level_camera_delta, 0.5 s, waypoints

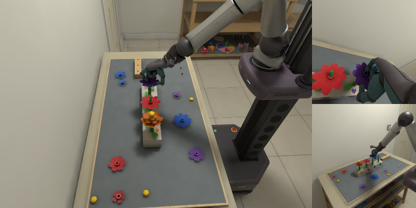R -6 649 763, -12 98 -13, -94 -7 34, 26, tips 16 18 107, 17 74 108, 6 44 66, -10 42 59, -22 40 54. Base. Camera 819, 1 72 70, 100 -2 0

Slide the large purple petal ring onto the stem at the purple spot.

R501514500500500500485t500503499i501496499m500500500r500499501l500500500 B500500500
